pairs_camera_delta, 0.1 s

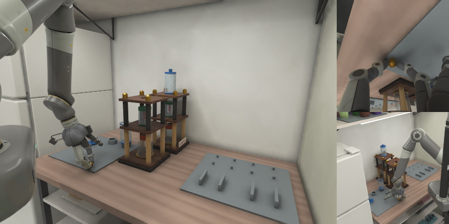R -338 212 800, 28 91 31, -15 -28 95, 22, tips 0 -25 176, 30 124 157, 0 20 178, -30 125 157. Base. Camera 417, 2 -98 -21

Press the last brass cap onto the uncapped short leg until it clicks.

position x=+0 y=+0 z=+1 rotation rx=+0.1 ry=+0.0 rz=+0.0 grip=-18 thumb thumb_x=+0 thumb_y=+6 thumb_z=+0 index index_x=+0 index_y=+0 index_z=+0 middle middle_x=+0 middle_y=-6 middle_z=+0 ring ring_x=+0 ring_y=+1 ring_z=+0 | base forward=+0 left=+0 turn_left=+0.0
